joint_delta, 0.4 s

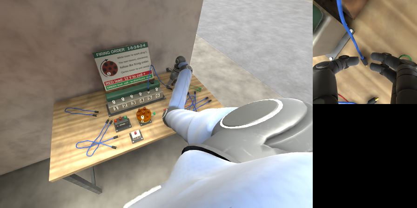R joints 35 13 57 66 -45 -103 60, 769 -726 44, 16 17 -97, 35 -93 -11, 26, tips 0 -25 158, 15 23 160, -15 24 160. Torso joints 938. Base. Head -38 50. Camera 118 -57 899, 50 -40 -77, -62 -78 0

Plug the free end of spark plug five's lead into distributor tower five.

R577477727479351472280499t500500500i500500500m500500500 T501 B500500500
